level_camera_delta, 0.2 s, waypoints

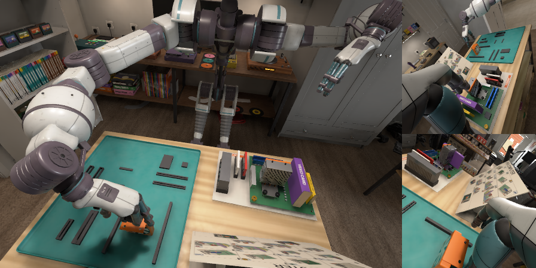R -170 543 235, 0 100 0, 99 0 -16, 74, tips 21 -6 153, 21 122 155, 8 54 93. L 517 309 656, 0 100 0, 75 0 66, 119, tips 21 12 152, 34 -127 155, 9 -129 155. Base. Camera 694, 4 67 74, 100 -7 0

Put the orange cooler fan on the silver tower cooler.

R508535518499500500500t500500500i500499500m500500500 L500499500500502500500t501500500i500498500m500499500 B500500500
